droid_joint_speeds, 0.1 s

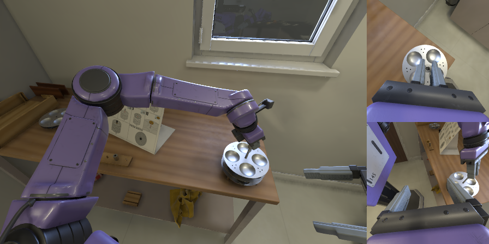R joints 139 81 59 128 129 74 -84, 364 -141 1091, -5 83 -56, 98 14 12, 94. L joints 120 24 65 96 91 57 7, 561 -19 992, 35 -36 -86, -72 -69 0, 18. Torso joints 688. Base. Head 27 41. Camera 125 38 1412, 67 34 -66, 45 -89 0

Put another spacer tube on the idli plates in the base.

[0.00, 0.01, 0.00, 0.00, 0.00, 0.01, -0.01, 0.00, -0.04, -0.01, -0.02, 0.01, -0.04, -0.05, 0.05, 0.83, 0.000, 0.000, 0.000, 0.00, 0.00, 0.00]
